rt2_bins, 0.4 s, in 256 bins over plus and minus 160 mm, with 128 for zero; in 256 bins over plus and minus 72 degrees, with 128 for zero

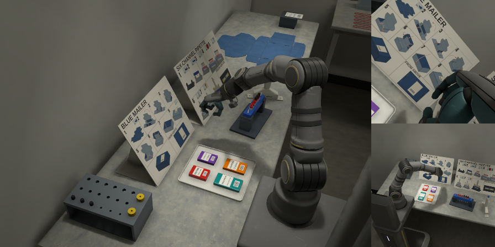R 428 -278 179, 3 -1 -100, 100 -2 3, 10, tips 15 23 91, 14 55 92, 5 36 62. Base. Camera 104 736 991, 30 -72 -63, -92 -40 2

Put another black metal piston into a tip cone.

0 159 196 129 128 128 139 223 128 128 128 128 128 128 128 128 128 128 128 128
